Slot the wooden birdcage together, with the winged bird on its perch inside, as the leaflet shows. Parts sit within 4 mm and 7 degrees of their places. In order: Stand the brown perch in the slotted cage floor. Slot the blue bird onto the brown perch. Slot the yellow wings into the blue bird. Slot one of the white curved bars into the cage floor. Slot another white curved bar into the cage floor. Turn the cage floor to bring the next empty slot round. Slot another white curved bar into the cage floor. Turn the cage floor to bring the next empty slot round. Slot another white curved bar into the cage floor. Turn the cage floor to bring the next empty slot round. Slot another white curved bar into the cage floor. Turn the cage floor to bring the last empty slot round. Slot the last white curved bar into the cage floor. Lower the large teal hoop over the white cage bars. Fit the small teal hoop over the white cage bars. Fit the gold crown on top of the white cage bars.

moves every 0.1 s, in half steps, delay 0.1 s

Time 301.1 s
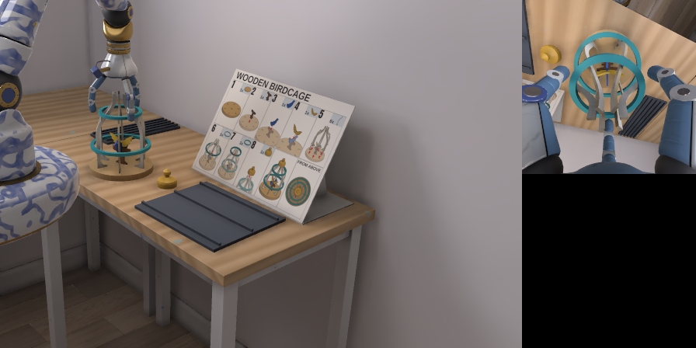C522 R416626655500600501444499583122t500430647i560534647m440534647e399516590

R500488500
R500478500
R500470500
R502460499
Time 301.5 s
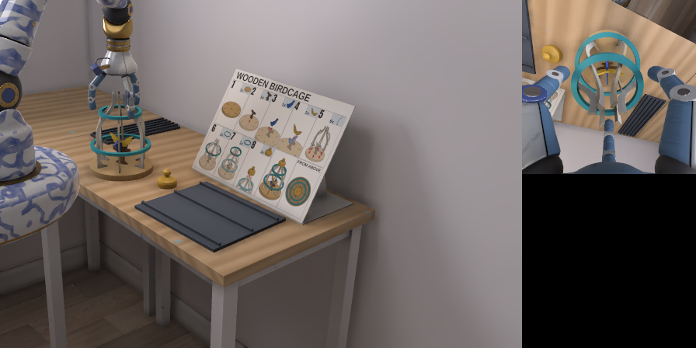C522 R416623655500600501444499583122t500431647i560534647m440534647e399515588

R502452499
R499448498
R499448498
R500458500
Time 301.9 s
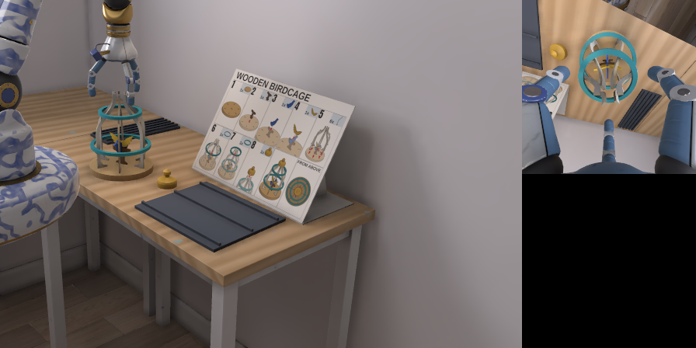C522 R416614655500600501444499583122t500431647i560534647m440534647e397513585

R501480502499500498500
hold
hold
R499500498
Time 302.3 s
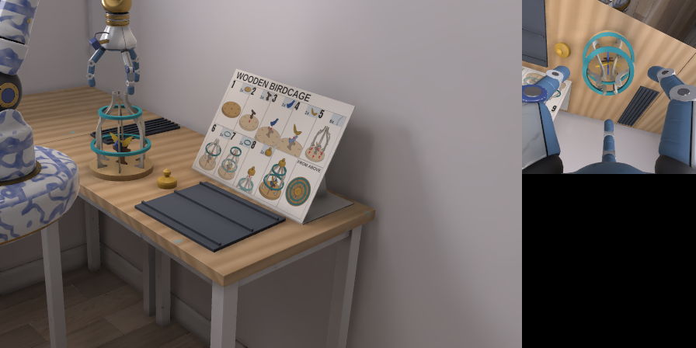C522 R416608655501600501444500583122t500431647i560534647m440534647e395511583

R503496492t500506500i495497500m504498500
R512490480t500511500i490495500m509495500
R528496457500502500500t500511500i490494500m510495500
R547514433500508500500t500508500i490494500m510494500
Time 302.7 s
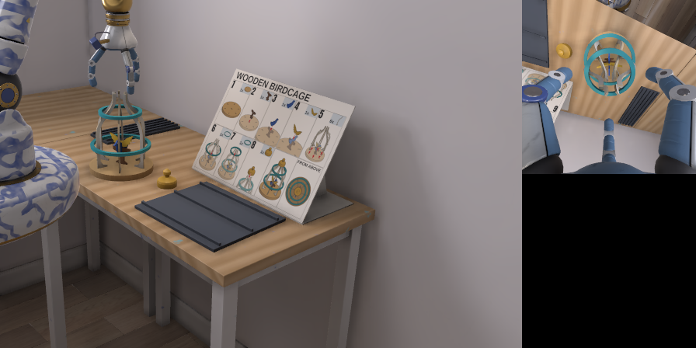C522 R417608653501600501444500583112t500436647i555532647m444532647e395511581

R559538424500518500500i490494500m510494500
R563556429498530501500t500504500i496498500m504498500
R561572442498538501500t500505500i496498500m504498500
R561582457500540500500t500507500m503498500
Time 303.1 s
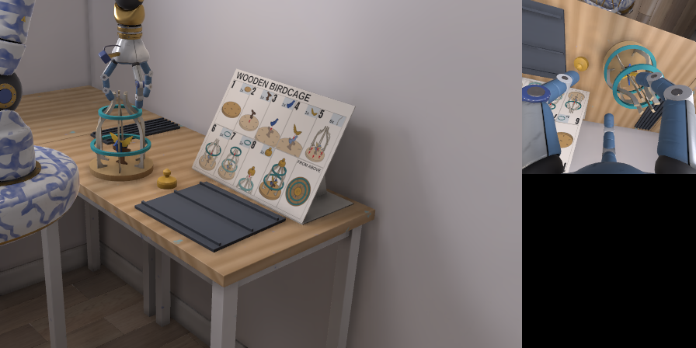C522 R426613640500600501452499588090t500444647i545526647m455526647e397509576

R558588467500538500500t500504500i488493499m512493499
R558594471500538500500t500499500i499499500m501499500
R555592477500532500500t500502500m499501500
R550588481499522498500
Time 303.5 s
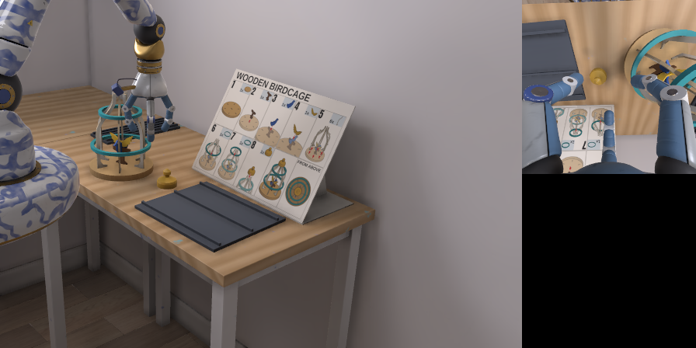C522 R440633630499600500482500598075t500450647i537522646m462522646e407515581

R539576485499512498500i502501500
R522558490
R509538495
R504522499
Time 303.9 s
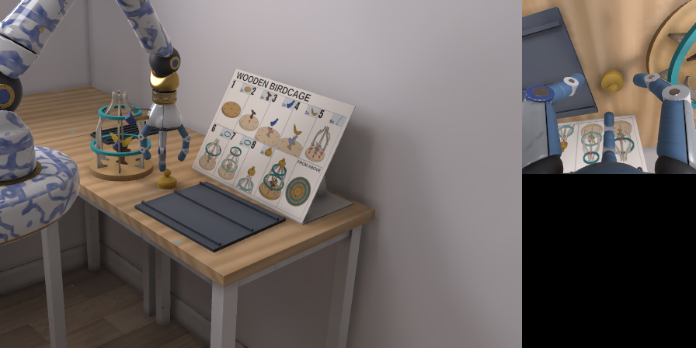C522 R449650626499600500493500600080t500452647i541524647m459524647e416523588

R503510501
hold
hold
hold
hold
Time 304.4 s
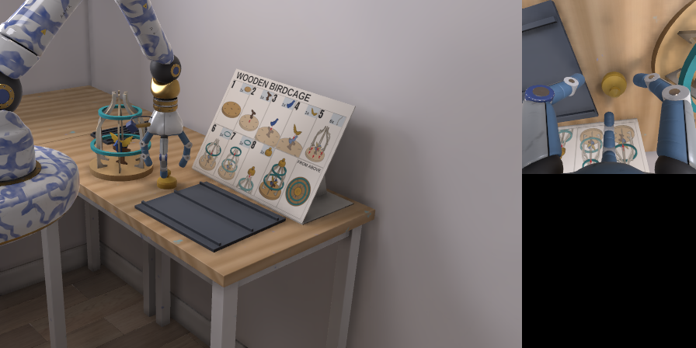C522 R449653626500600500492500600080t500452647i542524647m459524647e418525589

hold
R500510504
R501522508
R502532512
R503536514
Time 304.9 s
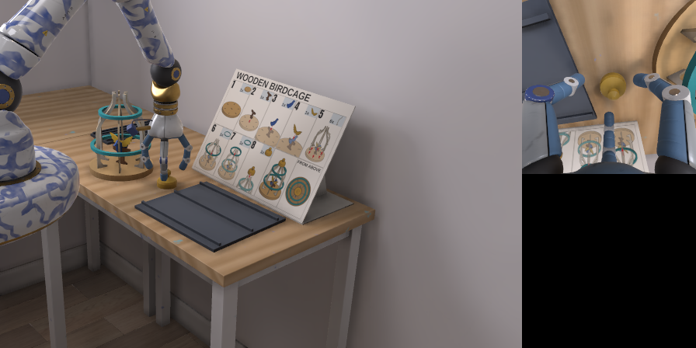C522 R449655627500600500492500600080t500452647i542524647m459524647e419526590

R502536512
R503530507
R501522504
R501514502
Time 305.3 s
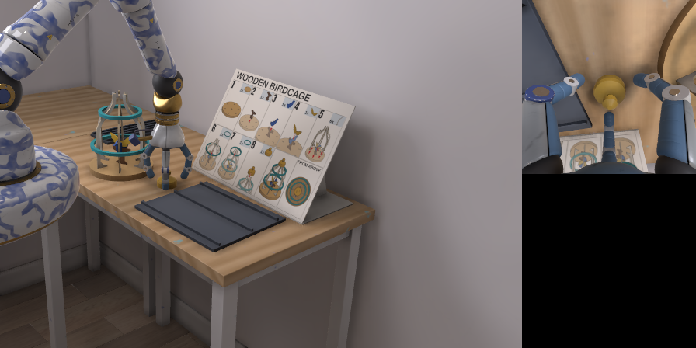C522 R450663630500600500492500600080t500452647i542524647m459524647e422532595

hold
R500502500
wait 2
Rt500503500i497499500m502498500
Rt500509500i493496500m507496500
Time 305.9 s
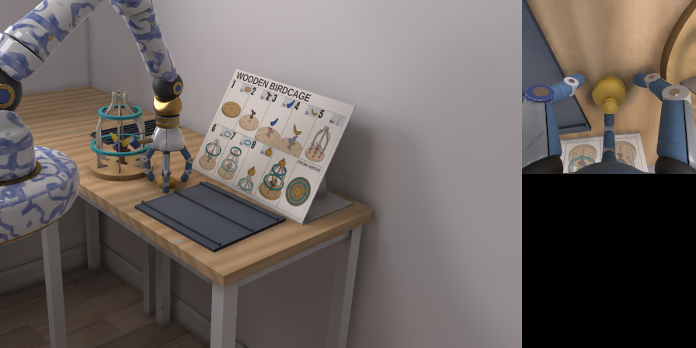C522 R450665630500600500492500600080t500452647i541524647m459524647e422533596

Rt500512500i490494500m510494500
Rt500513500i490494500m510494500
Rt500512500i489494500m511494500
Rt500506500i495498500m505497500
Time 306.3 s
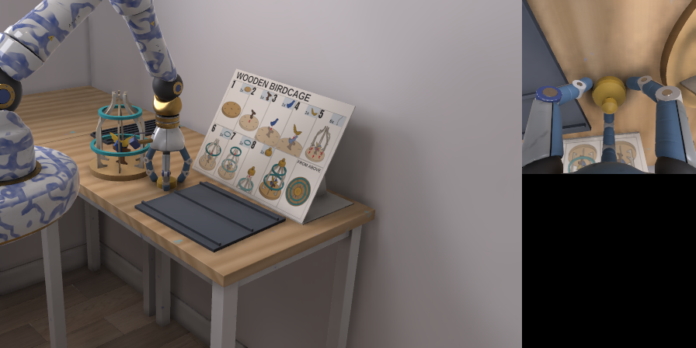C522 R450665630500600500492500600055t500466647i531518647m468518647e422533596

Rt500504500i495497500m505497500
Rt500507497i493496497m507496497
Rt500516494i481489492m519489492
Rt500524489i472484485m528484485
Rt500522491i474485487m527484487
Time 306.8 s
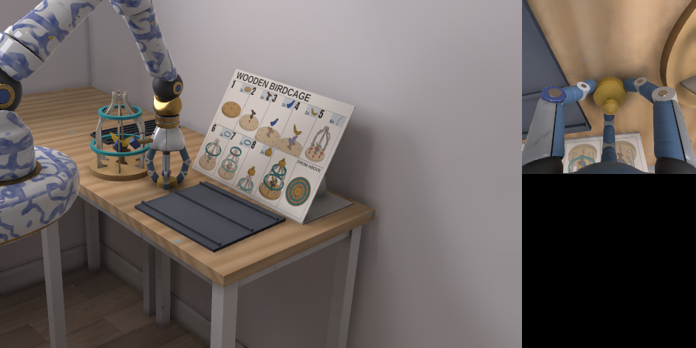C522 R450665630500600500492500600046t500471647i527516646m472516646e422533596

hold
Ri474484487m527483486
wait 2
R500492500
R500484500
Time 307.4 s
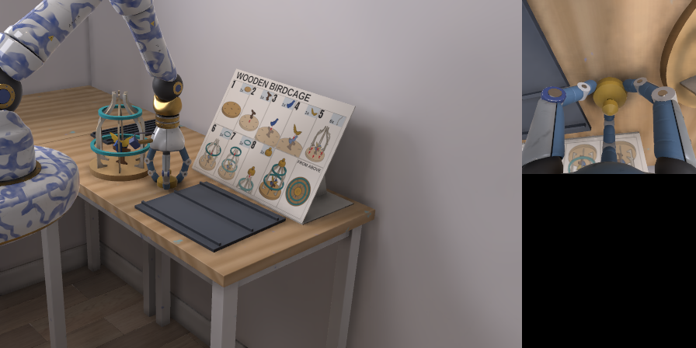C522 R450664630500600500492500600045t500471646i527516646m473516646e422533596

R500476500
R500472500
R500468500
R499468498
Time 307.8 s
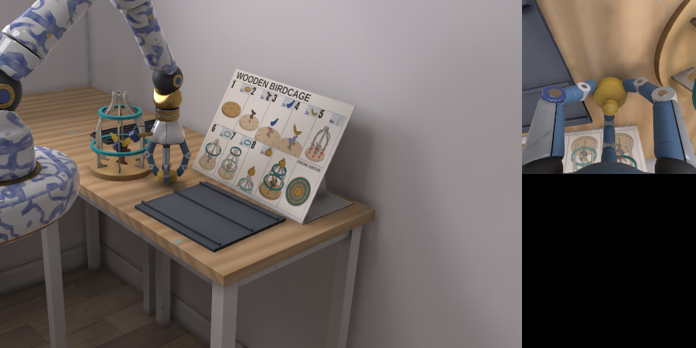C522 R450659630500600500492500600045t500471646i527516646m473516646e421530594

R500480500
R500492500
hold
hold
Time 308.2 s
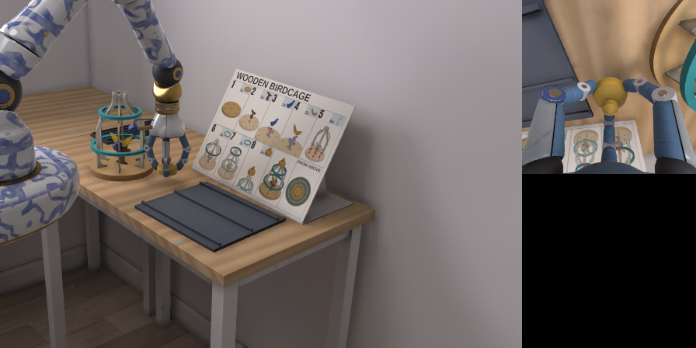C522 R450656630500600500492500600045t500471646i527516646m473516646e419528592

R500492500
R496478501
R485450506
R474424510500504500500e453458477
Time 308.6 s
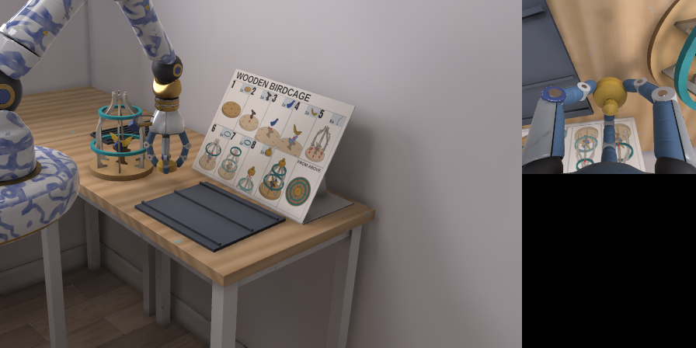C522 R449652630500600500492500600045t500471646i527515646m473516646e418526591

R465404514500512500500i473485487e440450472
R459396516500520500500e436450467
R460394513498526501500
R462392513498530501500
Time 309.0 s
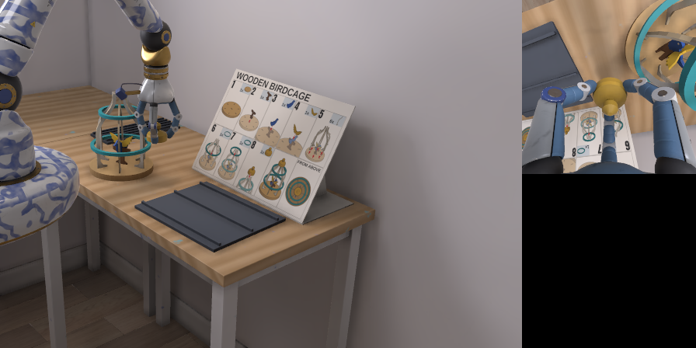C522 R442632633501600500503500600045t500471646i526516646m472516646e407516585

R461392515498532501500
R457398523498532501500
R444414539498532501500
R434436556500528500500
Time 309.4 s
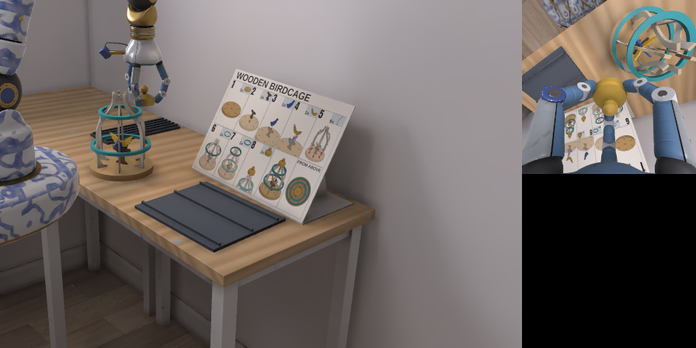C522 R433610637501600500526500597045t500471646i526516646m472516646e395509577

R427464567500520500500
R430488563501512502500
R448510548
R468522529
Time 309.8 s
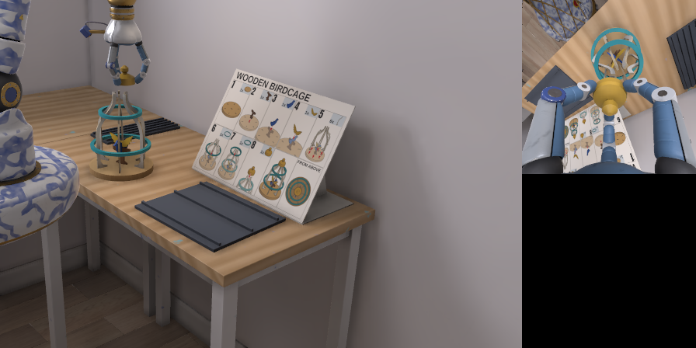C522 R419604651501600500538500592045t500471646i526516646m472516646e390509580

R486520514500500500500
R495514504
R498508501
R500502500
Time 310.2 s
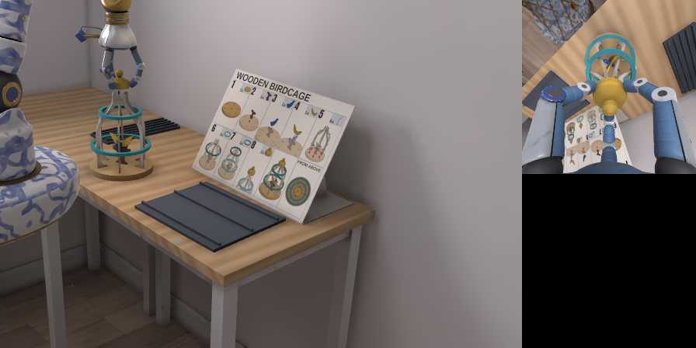C522 R416608653501600499538500592045t500471646i526516646m472516646e390511584

hold
hold
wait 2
R494506496509500490500
R491512493518500480500
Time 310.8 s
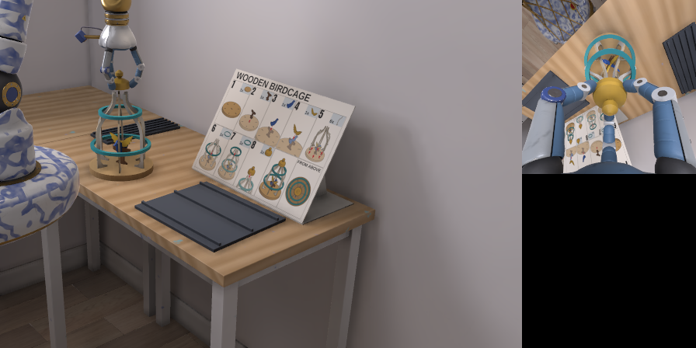C522 R416608653501600500538500592045t500471646i526516646m472516646e391511584

R490514491516500481500
R498514494513500489500i475485487
R506510500511500502500
R513504501512498515500
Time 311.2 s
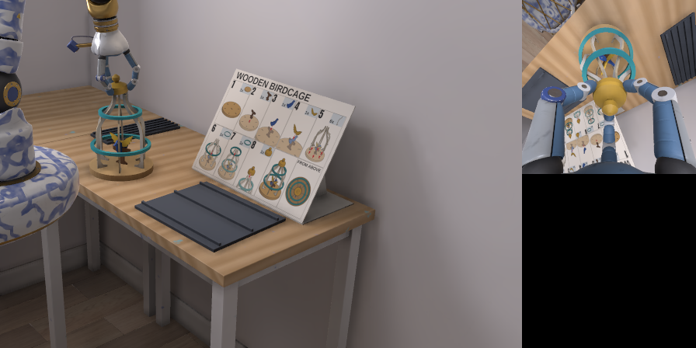C522 R415611652512599510537486592045t500471646i526516646m472516646e386508578

R512502504509498522500
R508502505503498525500
R505502507495498526500
R503500507490498523500
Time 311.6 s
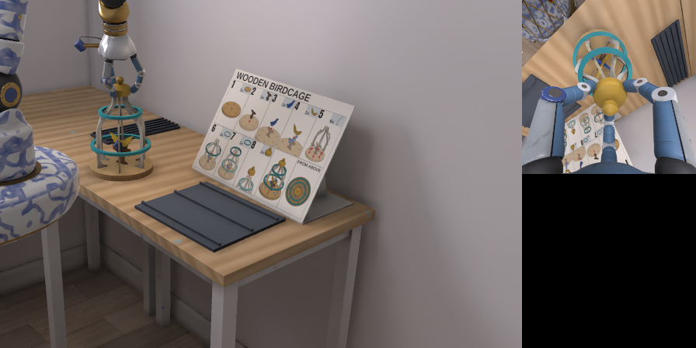C522 R416612653499599516539486591045t500471646i527516646m472516646e390508578

R500502506482498520500
R498502505475498514500
R497502503472498504500
R496500501473498496500
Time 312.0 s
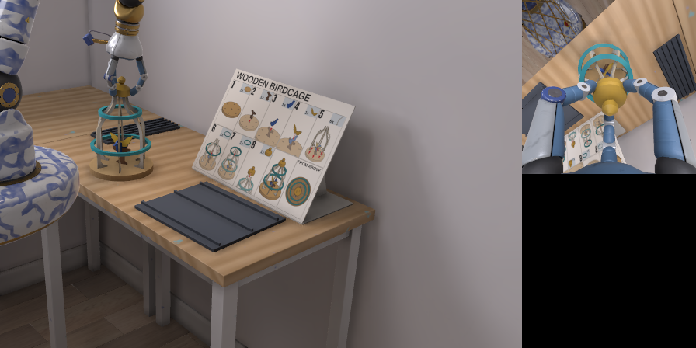C522 R416612654485599504538503592045t500471646i526516646m472516646e396513585

R496500501476498488500
R496502500482498481500
R497502497497498482500
R499504496513500484500
